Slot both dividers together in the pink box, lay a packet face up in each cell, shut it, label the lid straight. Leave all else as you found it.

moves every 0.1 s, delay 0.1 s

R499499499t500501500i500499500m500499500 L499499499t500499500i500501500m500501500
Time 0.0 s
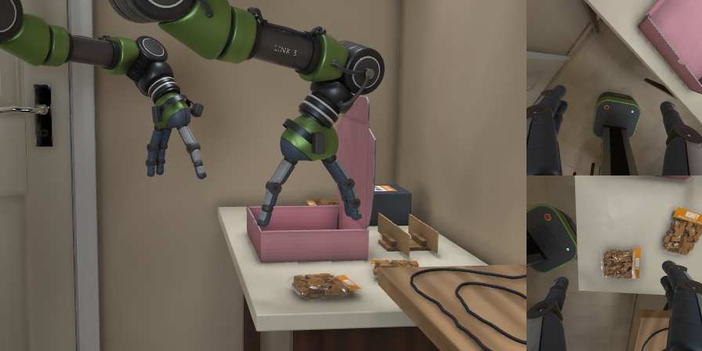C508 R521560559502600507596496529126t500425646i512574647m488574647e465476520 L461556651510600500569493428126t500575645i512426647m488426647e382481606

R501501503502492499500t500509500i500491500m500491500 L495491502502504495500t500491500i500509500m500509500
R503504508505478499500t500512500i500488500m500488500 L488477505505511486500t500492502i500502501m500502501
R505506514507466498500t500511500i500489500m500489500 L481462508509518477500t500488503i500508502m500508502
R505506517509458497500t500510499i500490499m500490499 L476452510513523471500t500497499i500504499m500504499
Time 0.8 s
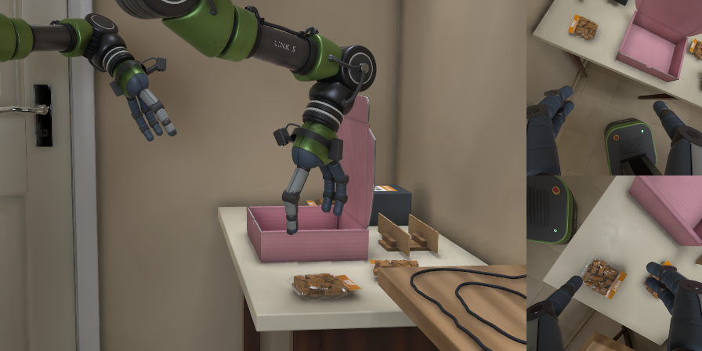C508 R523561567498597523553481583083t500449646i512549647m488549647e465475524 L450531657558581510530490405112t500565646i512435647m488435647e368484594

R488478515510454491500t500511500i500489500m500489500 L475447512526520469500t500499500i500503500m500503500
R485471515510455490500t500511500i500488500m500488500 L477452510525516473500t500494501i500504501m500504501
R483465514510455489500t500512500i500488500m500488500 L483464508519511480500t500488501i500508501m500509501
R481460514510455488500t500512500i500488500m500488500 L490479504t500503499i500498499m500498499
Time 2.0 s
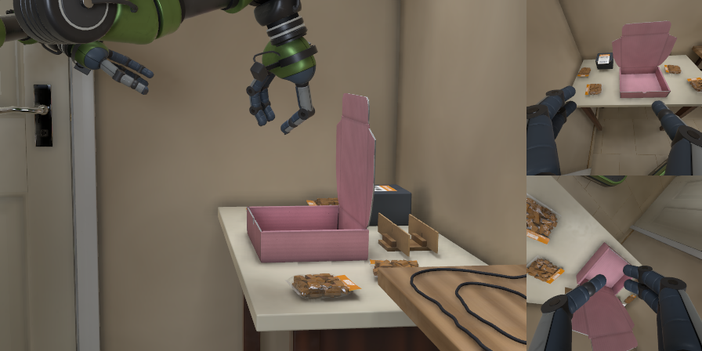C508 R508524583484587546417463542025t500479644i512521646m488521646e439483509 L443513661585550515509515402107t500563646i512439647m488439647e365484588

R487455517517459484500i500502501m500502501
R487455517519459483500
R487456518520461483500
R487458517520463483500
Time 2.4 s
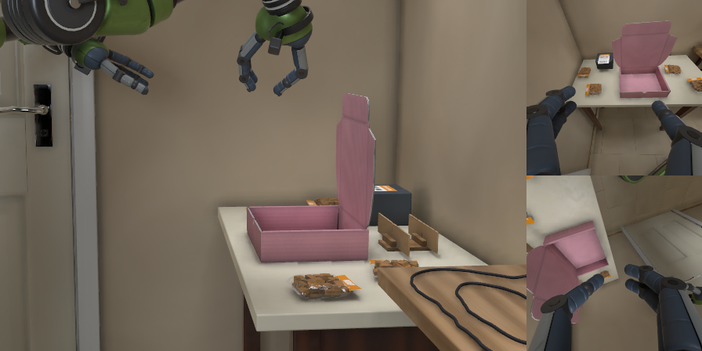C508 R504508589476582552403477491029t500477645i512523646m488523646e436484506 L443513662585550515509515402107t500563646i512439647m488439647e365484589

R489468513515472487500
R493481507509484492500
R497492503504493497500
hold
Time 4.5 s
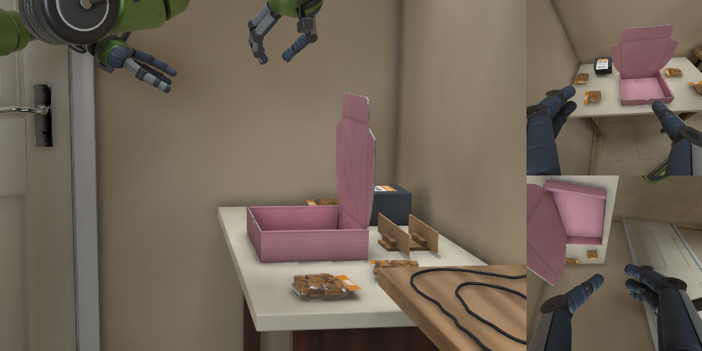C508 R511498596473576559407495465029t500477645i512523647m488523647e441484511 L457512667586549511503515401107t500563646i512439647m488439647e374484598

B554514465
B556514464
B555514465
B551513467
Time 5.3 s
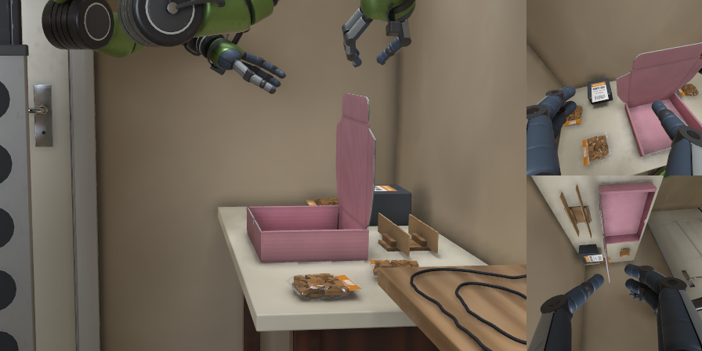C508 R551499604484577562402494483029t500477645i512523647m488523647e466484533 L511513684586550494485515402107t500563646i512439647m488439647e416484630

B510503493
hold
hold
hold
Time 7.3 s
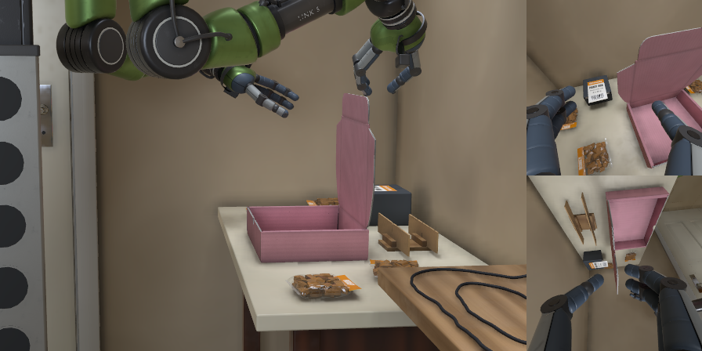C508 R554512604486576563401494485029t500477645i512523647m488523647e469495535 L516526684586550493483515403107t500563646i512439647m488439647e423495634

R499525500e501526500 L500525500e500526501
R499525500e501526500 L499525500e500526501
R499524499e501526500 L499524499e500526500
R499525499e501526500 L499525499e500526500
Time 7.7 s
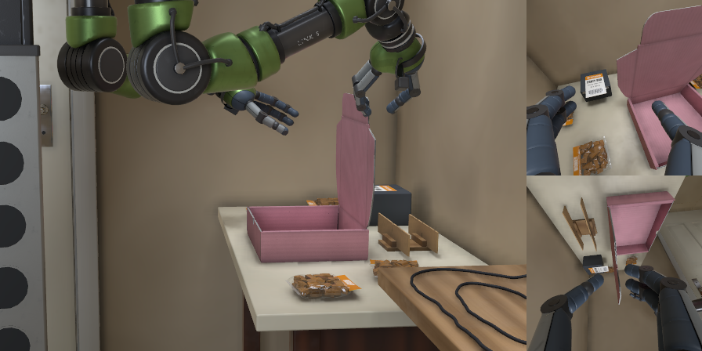C508 R554521604486576563401494485029t500477645i512523647m488523647e469504535 L516535685586550493483515403107t500563646i512439647m488439647e423504634

R499525499e501526500 L499525499e500526500
R499524499e501526500 L499524499e500526500
R500525499e501526500 L499525499e500526500
R500525499e501526500 L499525499e500526501
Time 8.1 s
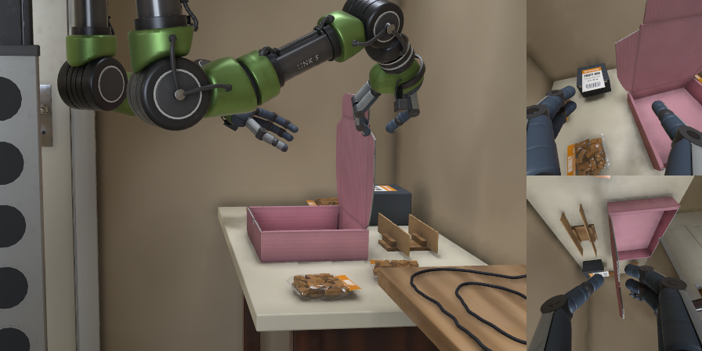C508 R554530604486576563401494485029t500477645i512523647m488523647e469512535 L516544684586550493483515403107t500563646i512439647m488439647e423512634

R499525499e501526500 L499525499e500526501
R499525500e501526500 L499525500e500526501
R499525500e501526500 L499524500e500526501
R499523500e501526501 L500523500e500526501
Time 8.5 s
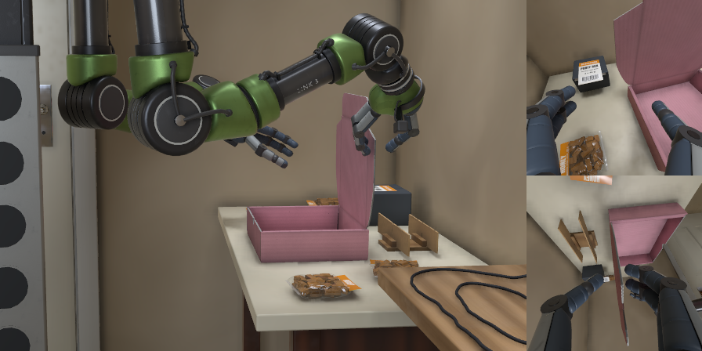C508 R554538604486576563401494485029t500477645i512523647m488523647e469521535 L516553684586550493483515403107t500563646i512439647m488439647e423521634

R499519499e502526501 L500519499e500526501
R499513499e502520501 L500513499e500520501
L499507499
hold
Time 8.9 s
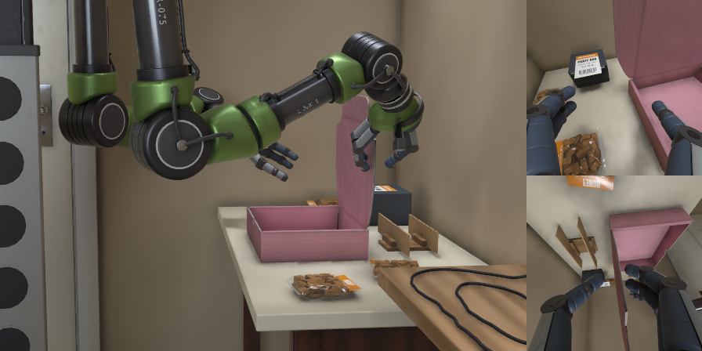C508 R554545604486576563401494485029t500477645i512523647m488523647e469530535 L516559684586550493483515403107t500563646i512439647m488439647e423530634

hold
R500503489
R501506478
R505513468502501501500
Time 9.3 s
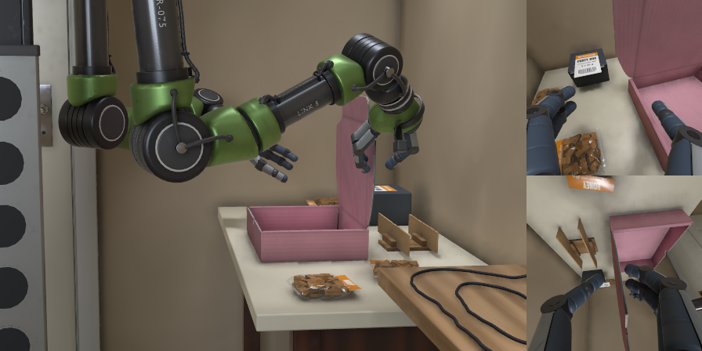C508 R554545602486576563401494485029t500477645i512523647m488523647e469530535 L516559684586550493483515403107t500563646i512439647m488439647e423531634

R510521467503501501500
R521530480503501503500
R531536498501501504500
R535533525498500505500
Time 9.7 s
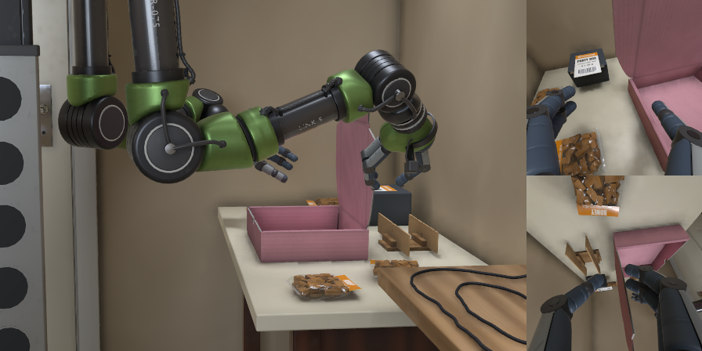C508 R559553593485574565401492485029t500477645i512523647m488523647e468531534 L516559684586550493483515403107t500563646i512439647m488439647e423531634

R531528545495499504500
R520526559494498501500
R508527562495498498500
R500528557499499494500
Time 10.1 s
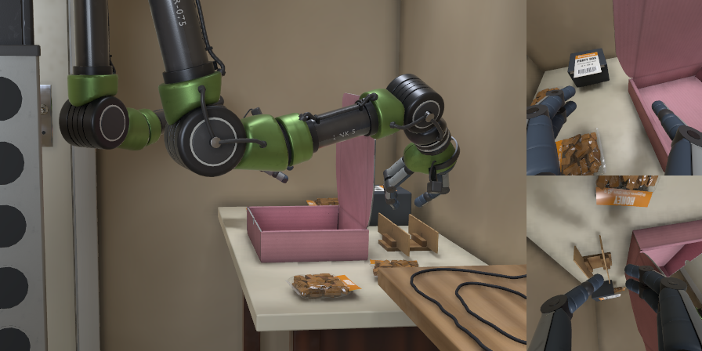C508 R569563608480576561402487484029t500476645i512523647m488523647e481529539 L516559684586550493483515403107t500563646i512439647m488439647e423531634

R497527548503500493500
R497519531504501494500
hold
R499503505501501498500
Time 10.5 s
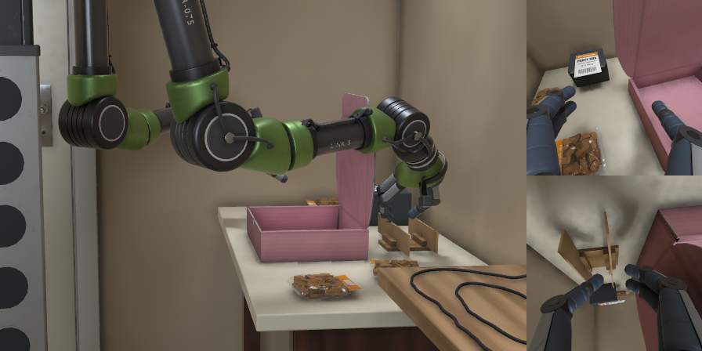C508 R569571623485576563402494484029t500476645i512523647m488523647e484528544 L516559684586550493483515403107t500563646i512439647m488439647e422531634

hold
hold
R499499499
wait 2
R500499499
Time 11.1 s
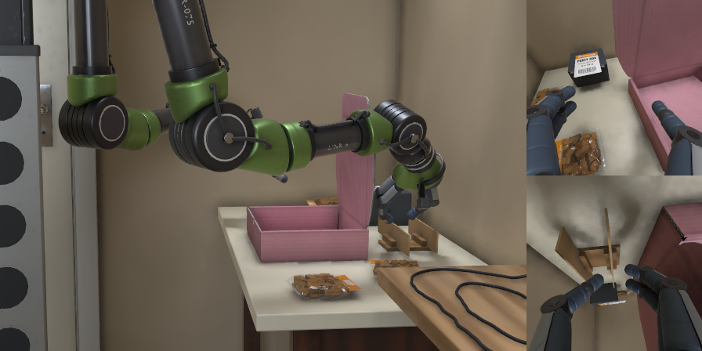C508 R569572623486577563401495484029t500476645i512523647m488523647e483528544 L516559684586550493483515403107t500563646i512439647m488439647e423531634

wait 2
R500507499t500505500i500495500m500495500
R501514499500500501500
R501519499i500495500m500495500
R501519500t500502499i500498499m500498499
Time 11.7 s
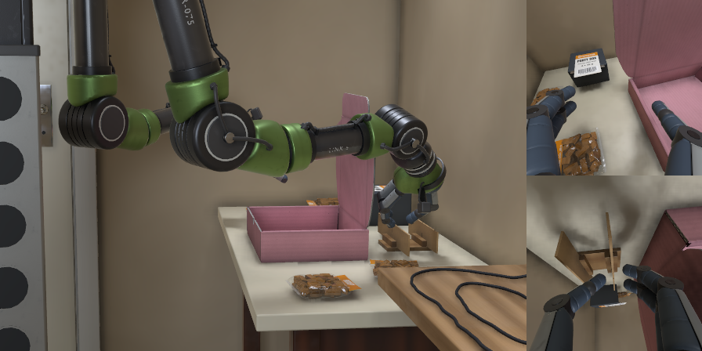C508 R569575623485576563401494484022t500480645i512519647m488519647e484528544 L516559684586550493483515403107t500563646i512439647m488439647e423531634

R499518500t500506498i500496499m500496499
R499515500t500501500i500499500m500499500
R499510499t500503499i500497499m500497499
Rt500504499i500496499m500496499
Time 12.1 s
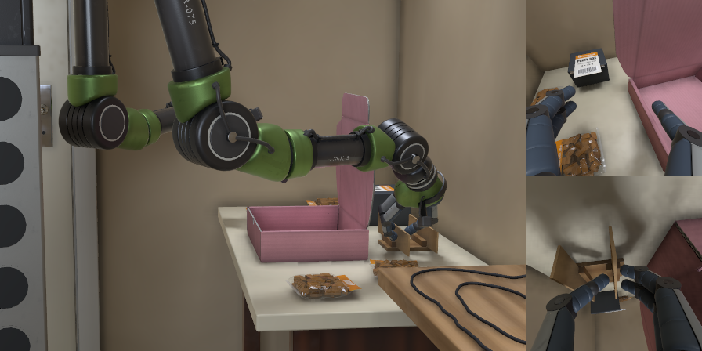C508 R569580623485576563401494484016t500484644i512516646m488516646e485528544 L516559684586550493483515403107t500563646i512439647m488439647e423531634

Rt500498501i500501501m500501501
R499500499t500500501i500499501m500499501
Rt500501502i500497501m500497501
Rt500503501
Rt500504500i500495500m500495500
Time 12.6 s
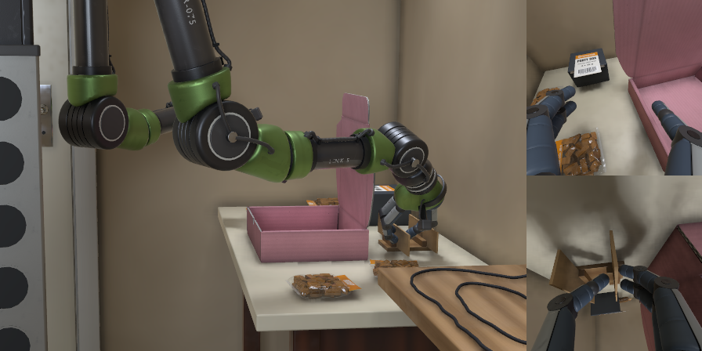C508 R569581623485576563401494484013t500485645i512515647m488515647e485527544 L516559684586550493483515403107t500563646i512439647m488439647e423531634

Rt500505500i500495500m500495500
Rt500505500i500495500m500495500
Rt500505500i500495500m500495500
Rt500501500i500499500m500499500
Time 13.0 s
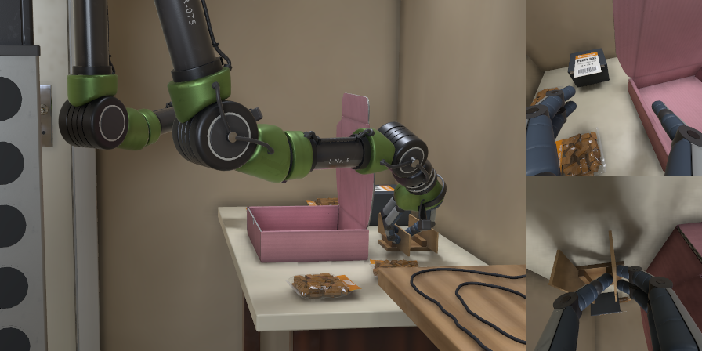C508 R569581623485576563401494484002t500490646i512509647m488509647e485528544 L516559684586550493483515403107t500563646i512439647m488439647e423531634

Rt500504498i500497498m500497498
Rt500506496i500495497m500495497
hold
Rt500506497
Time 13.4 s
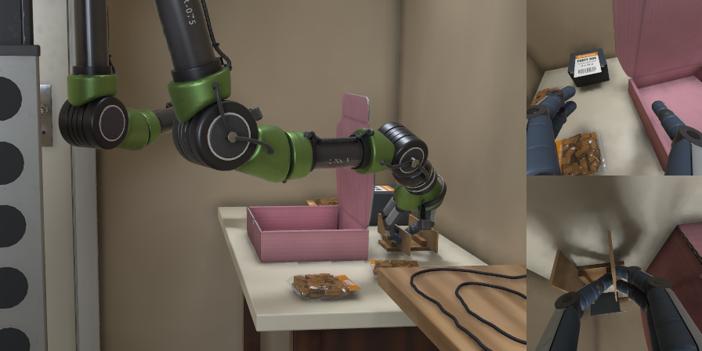C508 R569581623485576563401494484000t500491645i512508646m488508646e485528544 L516559684586550493483515403107t500563646i512439647m488439647e423531634

R499498500t500506498
R499491500
R499482499
R500474499
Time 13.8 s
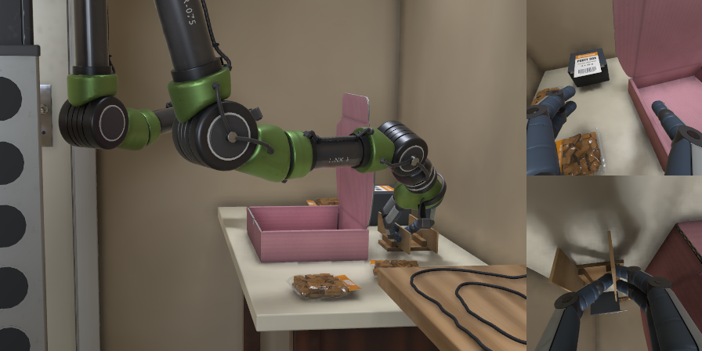C508 R569580623485576563401494484000t500491645i512507646m488508646e485528544 L516559684586550493483515403107t500563646i512439647m488439647e423531634

R500471499
R500471500
R499474499
R499482499
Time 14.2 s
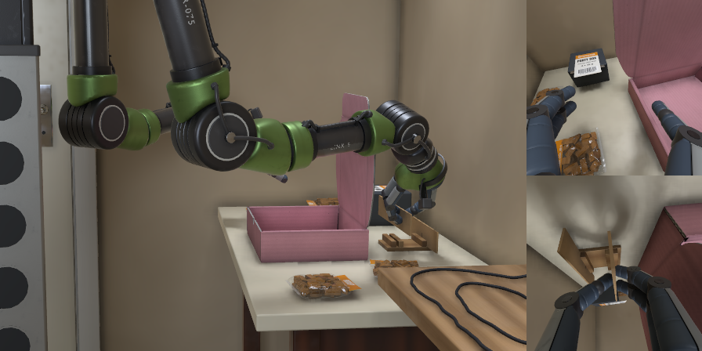C508 R569571623485576563401494484000t500491645i512508646m488508646e484528544 L516559684586550493483515403107t500563646i512439647m488439647e423531634

R499490499
hold
hold
hold
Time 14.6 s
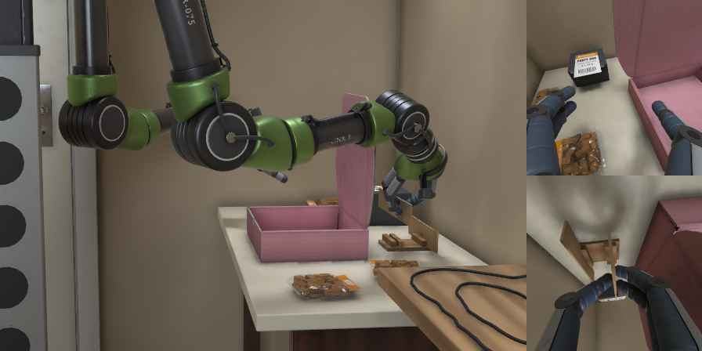C508 R569568623485576563401494484000t500491645i512508646m488508646e484528544 L516559684586550493483515403107t500563646i512439647m488439647e423531634

R499479500
R499458500
R499439501
R499433500
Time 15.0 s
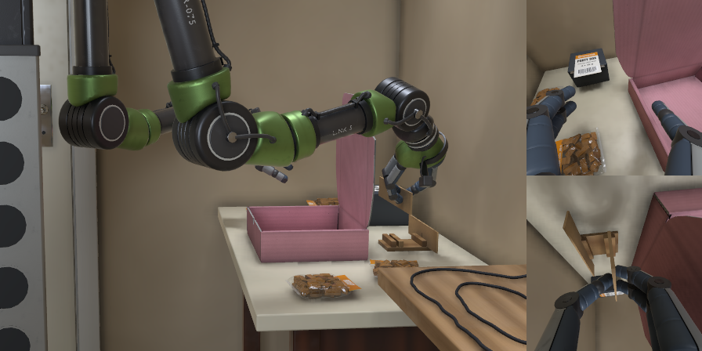C508 R569560623485576563401494484000t500491645i512508646m488508646e485528544 L516559684586550493483515403107t500563646i512439647m488439647e423531634

R499429500
R499428500
R499428500
R498428501
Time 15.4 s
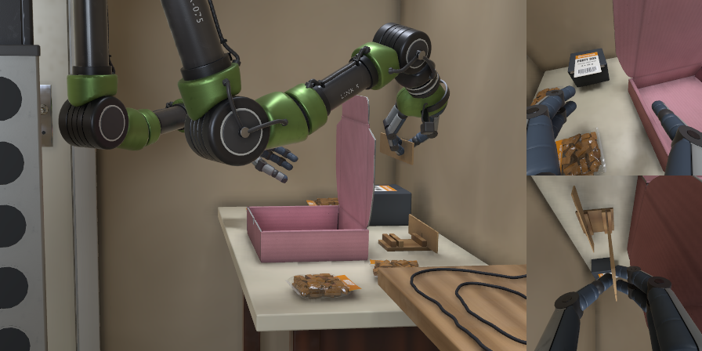C508 R569536624486576563401494484000t500491645i512508646m488508646e489526547 L516559684586550493483515403107t500563646i512439647m488439647e423531634

R496428500
R492430500
R482434499
R469440499
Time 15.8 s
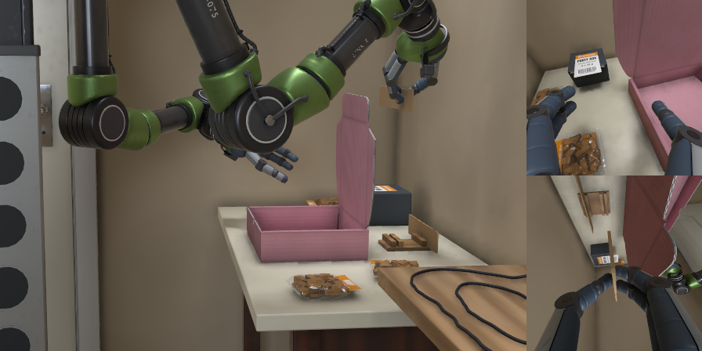C508 R568513624486576563401494485000t500491645i512508646m488508646e498522552 L516559684586550493483515403107t500563646i512439647m488439647e423531634

R453454498
R441469497500500499500
R433488496
R432503496
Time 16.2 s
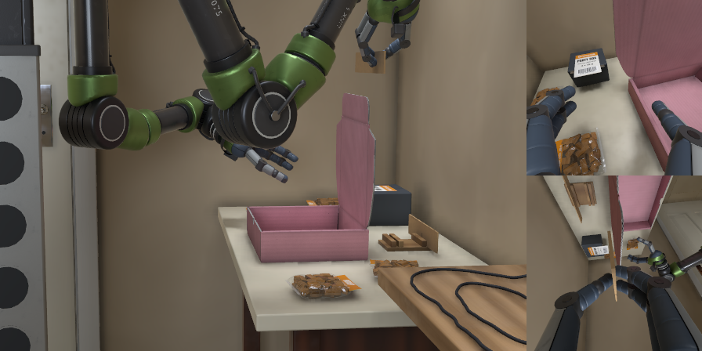C508 R553498624486577563401495485000t500491645i512508646m488508646e499521556 L516559684586550493483515403107t500563646i512439647m488439647e423531634

R437522497
R446538498
R461553499
R474562499
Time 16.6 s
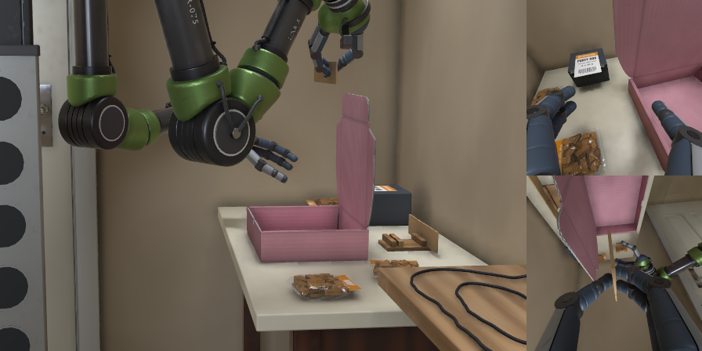C508 R532506624487577563401495485000t500491645i512508646m488508646e483527550 L516559684586550493483515403107t500563646i512439647m488439647e423531634

R485567500
R492570500
R495571500501500499500
R496571500
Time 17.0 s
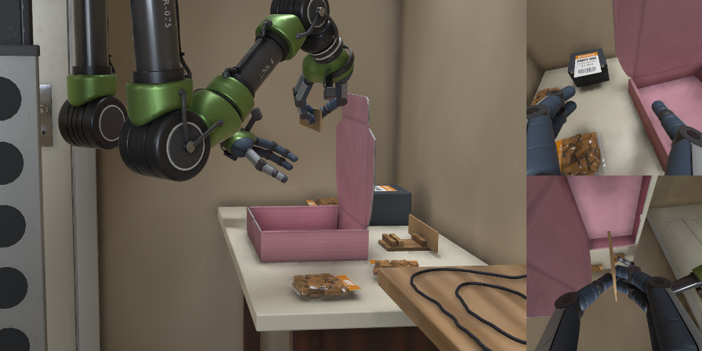C508 R527528624486577563401495485000t500491645i512508646m488508646e467530537 L516559684586550493483515403107t500563646i512439647m488439647e423531634

R495571500
R495570500
R496569500
R496565500
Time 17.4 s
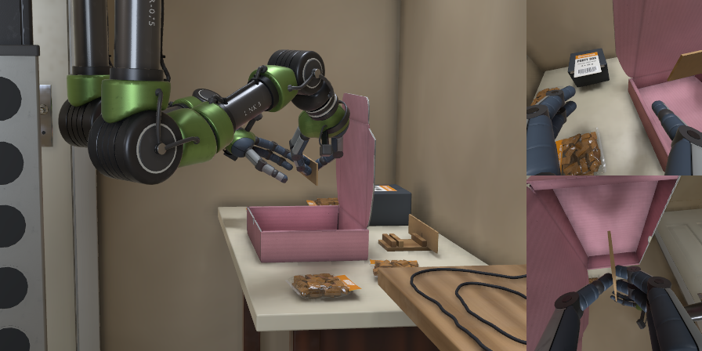C508 R526552624487576563401495484000t500491645i512508646m488508646e458530528 L516559684586550493483515403107t500563646i512439647m488439647e423531634

R497556500
R498546500
R498537499
R499531499
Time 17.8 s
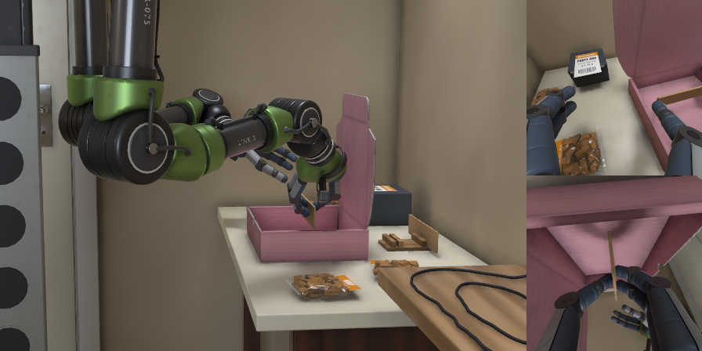C508 R526571625487576563401496484000t500491645i512508646m488508646e456530525 L516559684586550493483515403107t500563646i512439647m488439647e423531634

R499521499
hold
hold
hold
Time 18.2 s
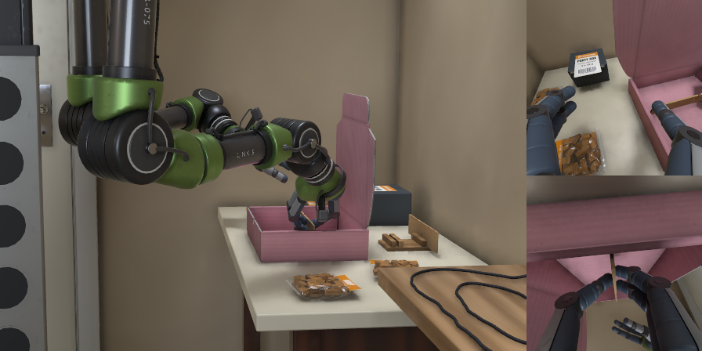C508 R526578625487576563401496485000t500491645i512508646m488508646e456530525 L516559684586550493483515403107t500563646i512439647m488439647e423531634

hold
R500506500
R500513500500500501500
R500516499
R500513499t500505498i500497499m500496499
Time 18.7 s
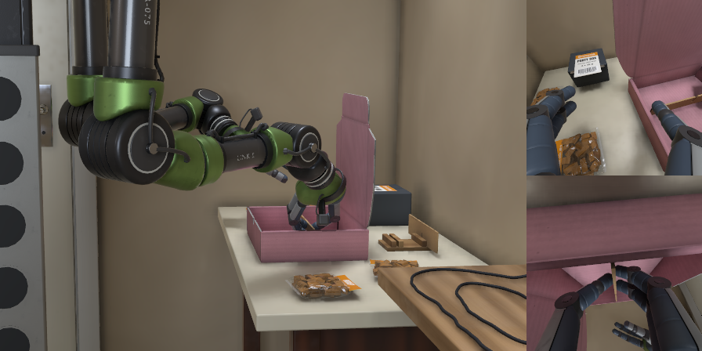C508 R526580625486576563401495485000t500491645i512508646m488508646e456530525 L516559684586550493483515403107t500563646i512439647m488439647e423531634

R500507499t500502500i500499500m500499500
R500503499t500499500i500501500m500501500
Rt500498500i500502500m500502500
Rt500496500i500503500m500503500
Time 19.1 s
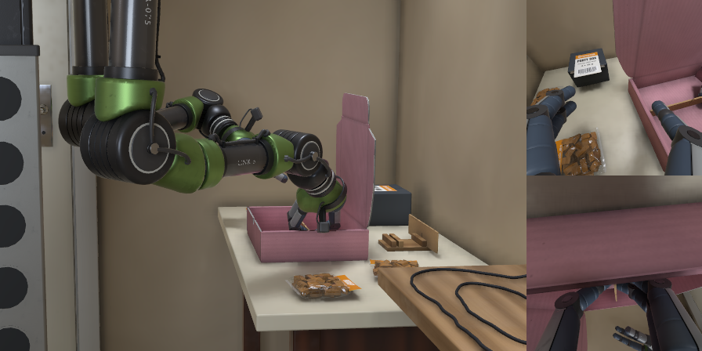C508 R526583625486576563401495485001t500491645i512509646m488509647e456530525 L516559684586550493483515403107t500563646i512439647m488439647e423531634

Rt500495500i500504500m500504500
Rt500495500i500505500m500505500
hold
hold
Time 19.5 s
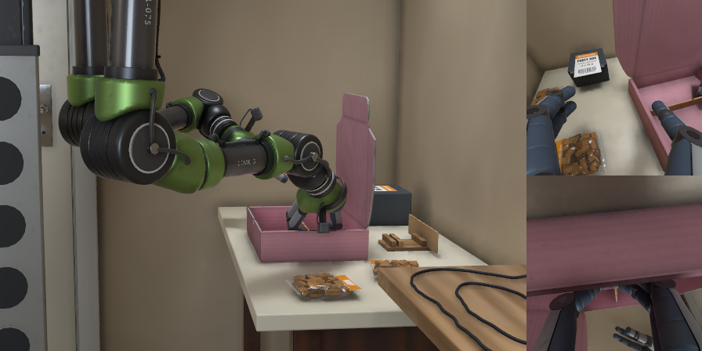C508 R526583625486576563401495485011t500485645i512513646m488513646e456530525 L516559684586550493483515403107t500563646i512439647m488439647e423531634

hold
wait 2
R499489500t500494500i500506500m500506500
R499478499t500495500i500505500m500505500
R500469496500502500500t500493500i500508500m500507500
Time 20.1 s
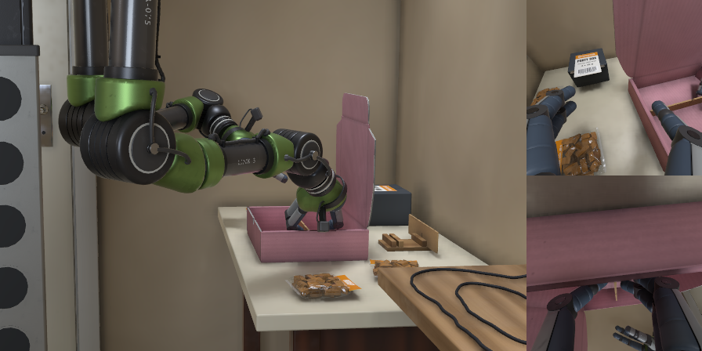C508 R526581625486576563401495485018t500482645i512517646m488517647e456530525 L516559684586550493483515403107t500563646i512439647m488439647e423531634

R502467490499505502500i500505500m500505500
R507468474498515505500
R513470457498525509500
R520473444498534512500
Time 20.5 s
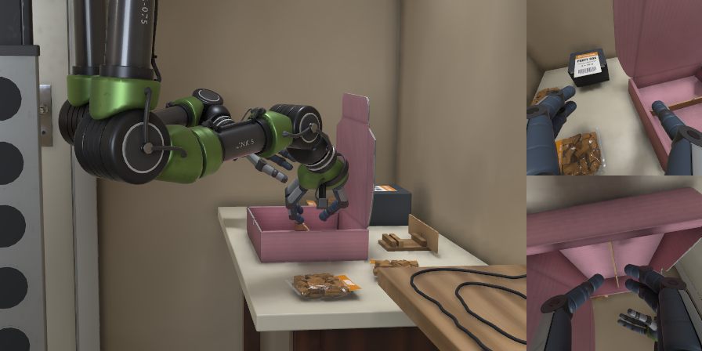C508 R527571620490577563401491494029t500477645i512523646m488523647e454530524 L516559684586550493483515403107t500563646i512439647m488439647e423531634

R525476440499537513500
R532479441501538513500
R539483445502538512500
R547488452503537512500
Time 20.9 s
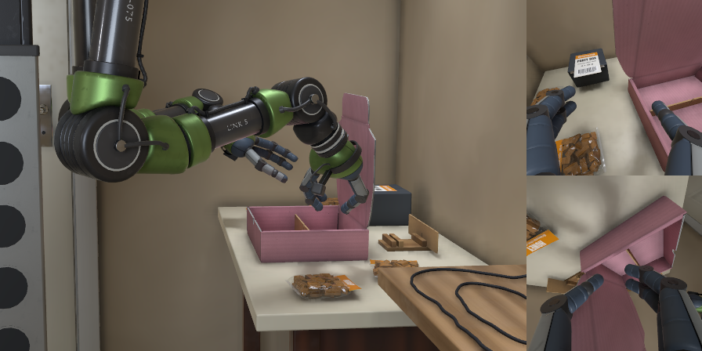C508 R536563601505576565409477535030t500476645i512523646m488523647e448529521 L516559684586550493483515403107t500563646i512439647m488439647e423531634

R554492460504536511500
R561497471505534511500
R566501482506533510500
R567504497506531510500
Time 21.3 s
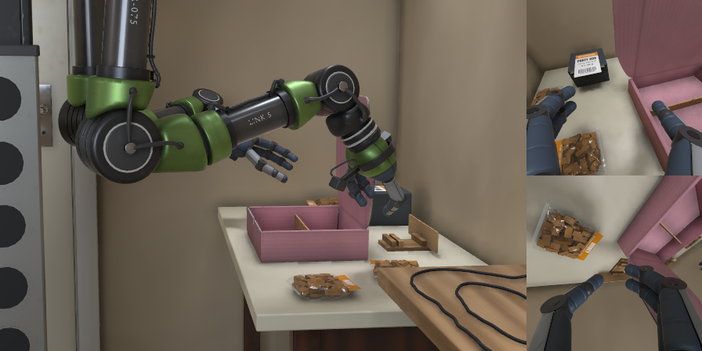C508 R555561588522574563434463566030t500476645i512523646m488523647e452530528 L516559684586550493483515403107t500563646i512439647m488439647e423531634

R566506510506530511500
R561506525506530512500
R555506538505530513500
R545505550505531516500
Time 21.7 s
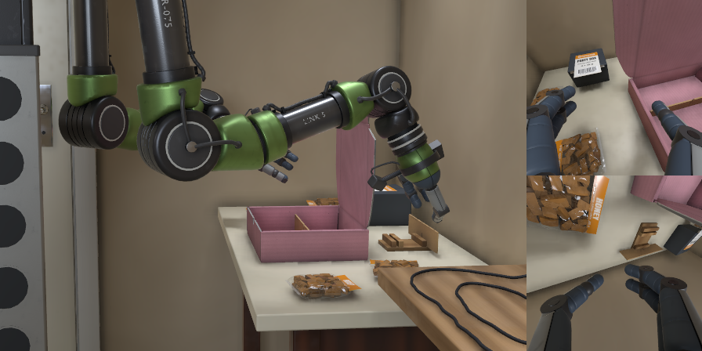C508 R577563591534573559466451580030t500476645i512523646m488523647e472530537 L516559684586550493483515403107t500563646i512439647m488439647e423531634

R535504558506532519500
R523503562507534522500
R513503562507536524500
R503503557507537526500
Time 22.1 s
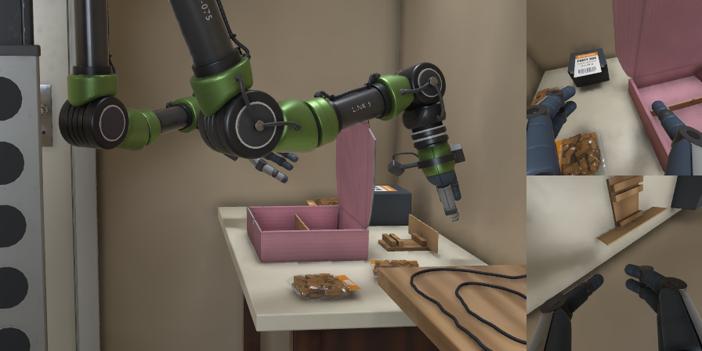C508 R589565611538577551509442581030t500476645i512523646m488523647e494524550 L516559684586550493483515403107t500563646i512439647m488439647e423531634

R496502550506537527500
R491503542506537528500
R489503535505538527500
R487505529505539527500
